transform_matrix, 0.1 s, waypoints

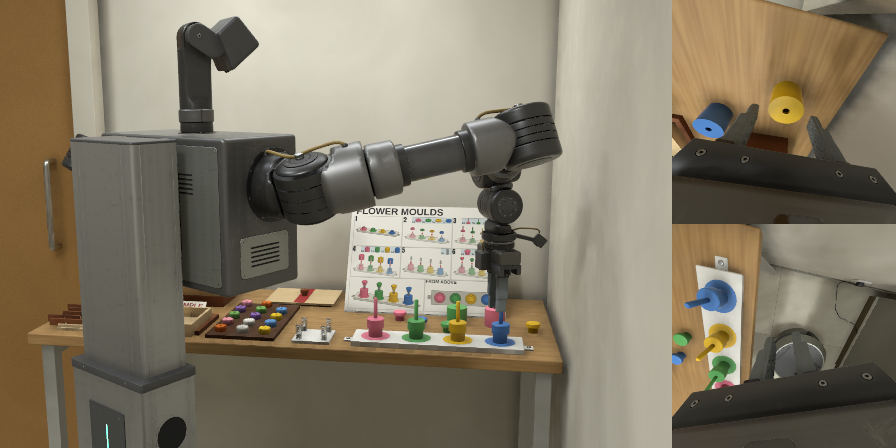R 503 -389 142, 1 0 -100, -59 -81 0, 24. L 402 725 65, 12 -21 -97, 88 47 1, 68. Base. Camera -869 -1110 574, 75 63 -17, 64 -77 -1
right matrix: 0.809 -0.588 0.007 0.503 -0.588 -0.809 -0.001 -0.389 0.006 -0.003 -1.000 0.142; gripper: 0.024
left matrix: -0.455 0.882 0.121 0.402 0.856 0.471 -0.214 0.725 -0.246 0.007 -0.969 0.065; gripper: 0.068
base: 0.000 0.000 0.000

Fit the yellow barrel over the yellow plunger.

right matrix: 0.808 -0.589 0.002 0.504 -0.589 -0.808 0.004 -0.389 -0.001 -0.005 -1.000 0.142
left matrix: -0.454 0.882 0.122 0.405 0.856 0.470 -0.214 0.724 -0.246 0.007 -0.969 0.039
base: 0.000 0.000 -0.001
